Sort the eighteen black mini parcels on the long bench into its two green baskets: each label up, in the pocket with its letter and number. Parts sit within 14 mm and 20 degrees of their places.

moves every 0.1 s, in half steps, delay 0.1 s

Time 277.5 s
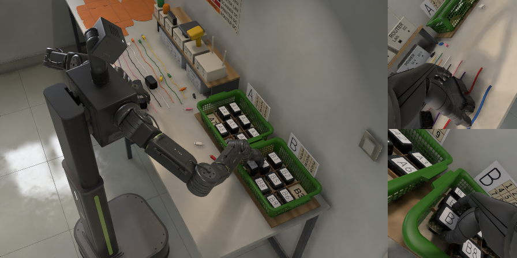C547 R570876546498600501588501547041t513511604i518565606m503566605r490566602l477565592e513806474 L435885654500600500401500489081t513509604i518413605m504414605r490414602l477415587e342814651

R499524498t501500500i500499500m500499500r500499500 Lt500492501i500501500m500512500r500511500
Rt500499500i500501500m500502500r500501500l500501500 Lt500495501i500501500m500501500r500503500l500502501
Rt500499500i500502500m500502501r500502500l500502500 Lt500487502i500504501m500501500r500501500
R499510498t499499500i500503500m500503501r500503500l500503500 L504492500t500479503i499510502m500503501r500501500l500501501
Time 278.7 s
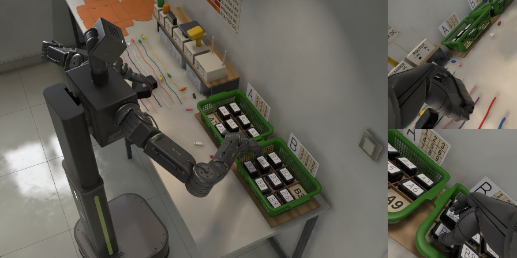C547 R562858555497598520586493550051t513507604i518571605m503571605r490571602l477572592e511800469 L445857650521597489403520486073t513504604i518418605m503418605r490419602l477422591e340805655

R404464598571484511500t500493500i500508500m500508500r500508500l500507498 L584380462465494439500i499510502r500502500
R402462595573482515500r500507500 L581396461461494437500
R405458591573478516500l500503499 L572418461454494436500
R409454585572476517500 L560450460450494438500
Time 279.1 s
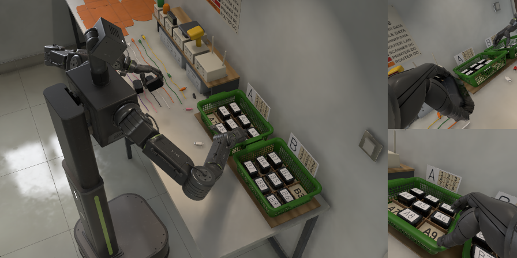C547 R545851573486581557582477552065t513500605i518578606m503579605r490579602l477579590e508803467 L461838643554579470416549475074t512504604i518417605m503418605r489419602l477422591e343813653

R413452580570472518500 L548482462444494443500
R415450579568470519500 L545500466441496450500
R415448579567470522500 L549504468440504457500
R415448579567470522500 L561494469442514465500
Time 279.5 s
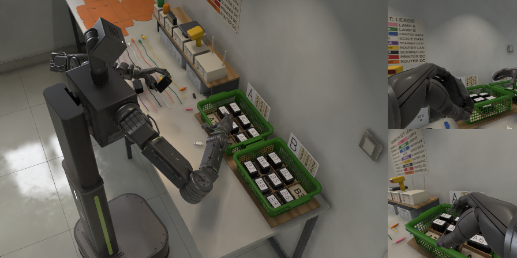C547 R530842588467550580576465554066t513500604i518579606m503579605r490579602l477580590e507813471 L470835636575544450434560455074t512504604i518418605m503418605r489419602l477422591e350819655

R414450578565468521500 L576480468443526473500
R419454570559470519500 L584466466447534480500
R428458561551472517500e498560566 L582460467453536483500
R441466548541478515500e494552559 L570462471464532487500
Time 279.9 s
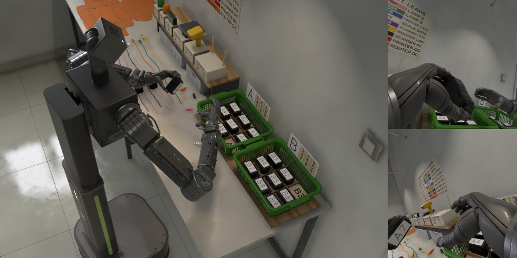C547 R516832601448515584572454553066t513500604i518579606m503579605r490579602l477580590e507824482 L484829630568513428434554447074t512504604i518418605m503418605r489419602l477422591e369823663

R456474536530484510500 L555468476473526491500
R469482523519490506500 L537478485484518495500
L519486493
R492496502505498502500 L505494497
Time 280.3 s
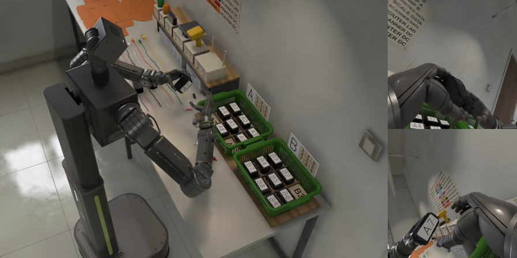C547 R509829607441501581570450551066t513500604i518579606m503579605r490579602l477580590e507830488 L492825627559500419430550449074t512504604i518418605m503418605r489419602l477422591e380823666

hold
L498498496
hold
hold
hold
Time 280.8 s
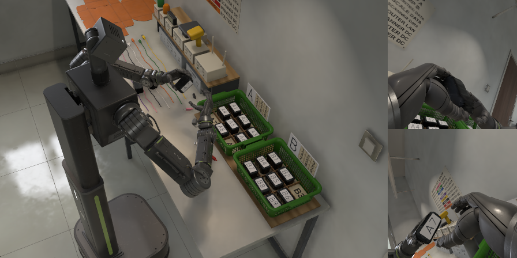C547 R509828606441500581570450551066t513500604i518579606m503579605r490579602l477580590e506830489 L492824626559500419430550449074t512504604i518418605m503418605r489419602l477422591e380823666

R501500497 L499498498
hold
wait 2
R497498499502500495500t500502500i500498500m500498500r500498500l500498501 L500500496496500506500
R496498500506500490500t500505501m500499500 L504500494490500512500
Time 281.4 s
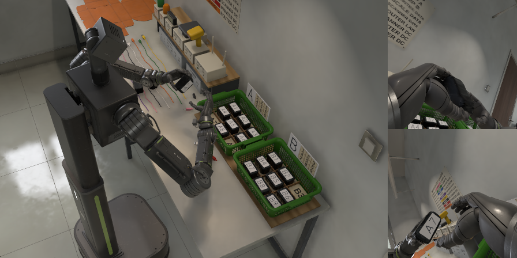C547 R510829606441500581570450551066t513500604i518579606m503579605r490579602l477580590e507830489 L492824626559500419430550449074t512504604i518418605m503418605r489419602l477422591e380823666

R494498501513500482500t500502500m500498500 L509500491482500523500r501504500
R493498504519500475500t500505500i500498500 L512500489477500530500
R491496505526500467500t500511500i500495501m500497500 L517500485471500540500
R491494505529500460500t500498500i499500500m500499500 L520502481466500547500
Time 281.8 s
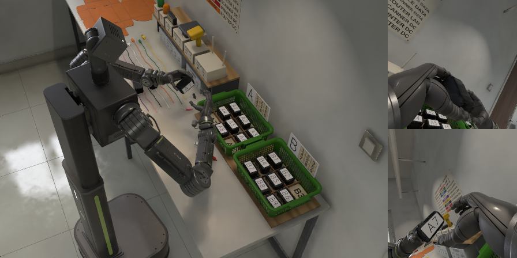C547 R509828607441500581564438546059t513505605i518576606m503577605r490577602l477578591e506832491 L494825625559499419424534444074t512504604i518418605m503418605r490419602l477422591e380825665

R489494505533500454500i500501500 L520502478465500549500
R490494507535500451500m500501500 L517502480464500548500
R488494508535500451500 L514502484468500543500
R488494508533500454500 L514502488473498539500
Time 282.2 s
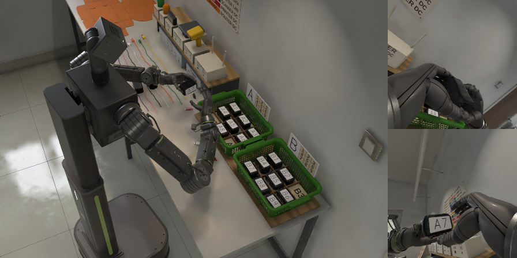C547 R507828608441500581543415531061t513502605i518576606m503576605r490577602l477578591e506834498 L498825622559499419419498441074t512504604i518418605m503418605r490419602l477422591e381838653

R483494515527500461500 L512502492478498531500
R480496522519500472500 L508500494484498522500
R476498528511500483500 L503500496490500512500
R476498528t500501500i500499500m500497500r500498500l500498501
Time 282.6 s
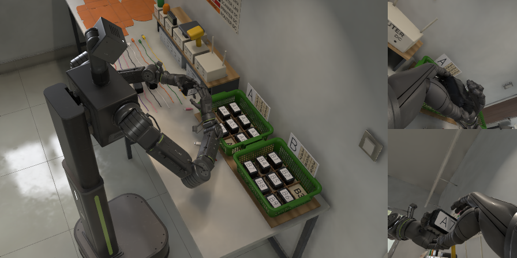C547 R505827611441500581523404517062t513502605i518576606m503576605r490577602l477578591e506836505 L500826620559499420422475443074t512504604i518418605m503418605r490419602l477422591e384843649

R482498518t500507500i500493500m500492500r500492500l500492501 L499498498
R489498510t500510500i500490500m500488500r500488500l500488501
Rt500510500i500490500m500488500r500488500l500488500
Rt500510500i500489500m500494500r500488500l500489500 L498498496t500485501i499507501m501505500r500503501
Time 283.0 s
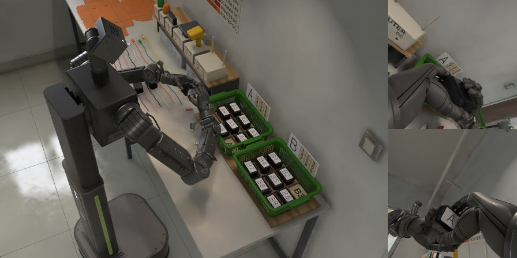C547 R502827615441500581521403515047t513509605i518569606m503568606r490568602l477568592e506837508 L500826620559499419422474443074t512504604i517418605m503418605r490419602l477422591e384843649

Rt500502500i500494500m500499500r500500499l500497500 L500498496t501495501i500502500m500502500r500501500
R498502496t500506499i500498499m500499499r500499499l500501500 L502496495t501500500i500499500m500499500r501500500
Rt500514498i499496499m500497499r500498499l500501500 Lt501501500i501499500m500499500r501499500l500499499
Rt501519497i499493499m500495499r500498500 Lt501502500i501498500m500498500r501498500l500498499
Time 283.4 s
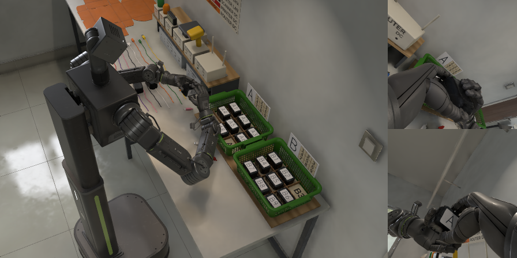C547 R502827614441500581521403515043t513510605i518566606m503566605r489566602l477565592e506837507 L501826620559499419422474443076t511505604i517416605m503417605r489418602l477422591e385843648

R499500498t500517497i500491499 L498498496t501502500i500498500m500497500r500497500l500497499
R501498497t500519496i500488498m500492498 L496500500t501505499i500495499m500494500r500493500l499492497
R505498488r500497500 L489500510t501509497i500492497m500491498r500490498l499486493
R512498480498500501500l501500500 L481502521504500498500t501506498i500493497l500489494
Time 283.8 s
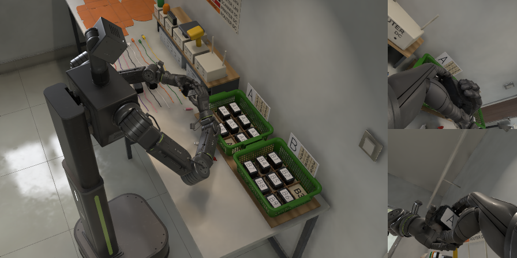C547 R503827614441500581521403516041t514511604i518565605m503566605r489566602l477565592e506837507 L501826620559499419422474443081t512509603i518412604m503412605r490413602l477419589e384843649

R520502486489504501500t499519497m501493499 L476514528517500494500i500497498
R523508502477508503500 L475532531533498485500
R528514519462512504500 L473550532549498477500m501500500l499498499
R530518532451514505500 L473562534560496472500t500498501i500502501m501502501r500501501l500501501
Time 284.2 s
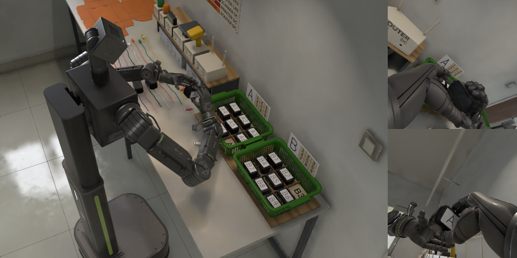C547 R506828613444507582523405523041t513511604i518565605m504565605r489565602l477565592e508834503 L497829625560505420421485440081t513514602i518408602m503406603r490407600l477409584e378838653

R533520539444518504500 L472566537566498471500t500494502m500502500
R533522544439520504500i500491499m500494499 L468568543570500471500t500498501i500500501m500502501e490408573
R537524542437522505500 L463566555571508473500t500495501i500501500e502390580
R536526540436524506500 L455564566571516477500t500490502i500504501m500502501e508394568
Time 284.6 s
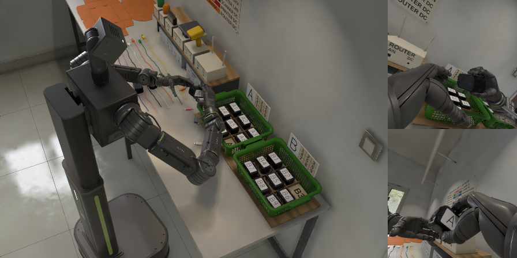C547 R512833620451533581529419551042t513511604i518565605m504565606r489565602l477565592e515826503 L492842632563526427422524442081t513511603i518408603m503408604r490408601l477411585e375824665

R536528535437526505500 L450558573571526484500t500502499i500501500m500500501e509402554
R536528531439528504500 L448552578570532491500t500505499i500499500e512414541
R537528524439532504500 L446546584568536497500m500499500
R535528520440534501500 L443540587566540502500
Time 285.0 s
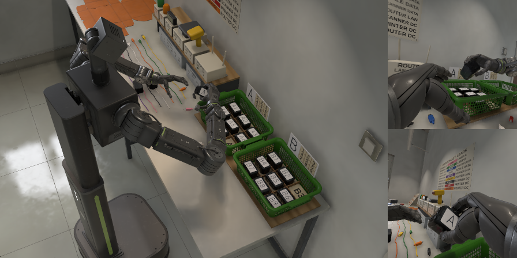C547 R519840627461560570542444572042t513511604i518565606m503565606r489565602l477565592e524811508 L484853645557550435420552470081t512511603i518409603m503409605r490408601l477411585e376808672

R531526513441538499500 L441534591564544508500
R527526509444538495500 L439530592564548510500
R521524505445540494500 L437526593561550514500
R515522503446542492500 L435522592559552515500
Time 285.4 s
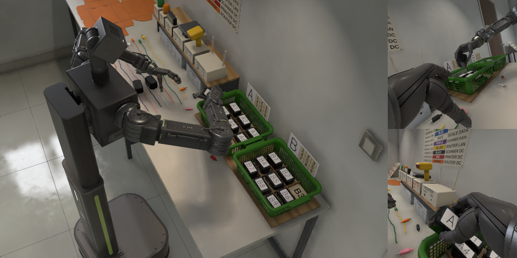C547 R525846629475581552559470575042t513511604i518565606m503565606r489566602l477565592e529794519 L473860662539575447416553514081t512512603i518409603m503408605r490408601l477411585e378799676

R512520501446542492500 L435518592558552517500
R509518500448542491500 L435516592558552517500
R506516499450540490500 L434514590557552518500
R504516498453538491500 L436512586554550517500
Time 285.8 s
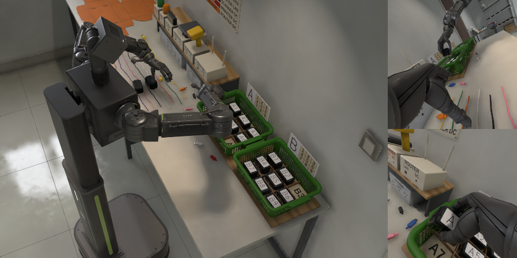C547 R529850629489595529576489564042t513511604i518565606m503565606r489566602l477565592e528785532 L460865680517593468423533555081t512512603i518409603m503408605r490408601l477411585e381794677

R502514499460534491500 L443508577548546516500
R499512498467528492500e478486572 L452506565542540512500
R499508498474522493500 L465504549532532510500e521484503
R497504499482516496500 L476502532524522508500
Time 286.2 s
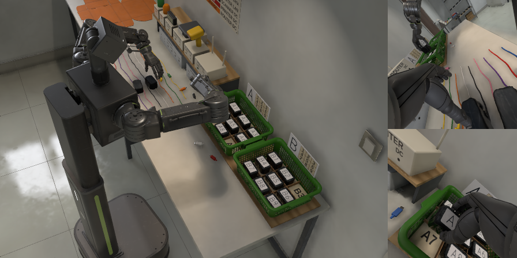C547 R530853628498600506587499549042t513511604i518565606m503565606r489566602l477565592e524782545 L448867694503600492440508579081t512512603i518409603m503408605r490408601l477411585e384791678

R497502499489508497500 L490500516513512504500
L497498504
L501498497503502501500
R499498498500500500500
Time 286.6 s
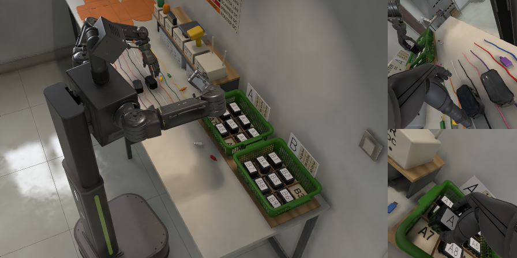C547 R530854628500600500590500544042t513511604i518565606m503565606r489566602l477565592e523782548 L446867698500600500446500584081t512512603i518409603m503408605r490408601l477411585e385790678

hold
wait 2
R498498496
L502496495
hold
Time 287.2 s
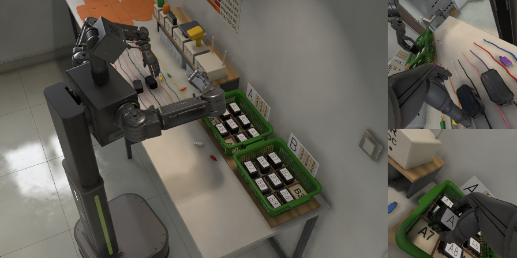C547 R530854628500600500590500544042t513511604i518565606m503565606r489566602l477565592e523782548 L446867698500600500446500584081t512512603i518409603m503408605r490408601l477411585e385790678

hold
R500498496
L498498496
hold
R498506496 L498508496
R499520498 L498524496
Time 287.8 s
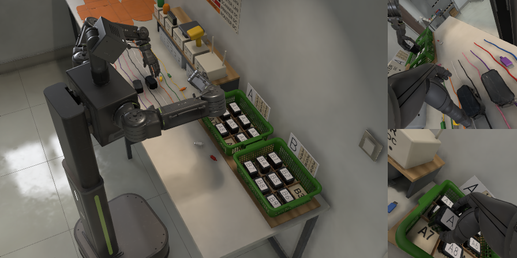C547 R530854628500600500590500544042t513511604i518565606m503565606r489566602l477565592e523782548 L446867698500600500446500584081t512512603i518409603m503408605r490408601l477411585e385790678

R499542498 L498546496500498500500
R500566500 L498568496500496500500
R500584500498498501500t501520497m500493498r501497499 L498576496
R497592499e483554524 L500568496
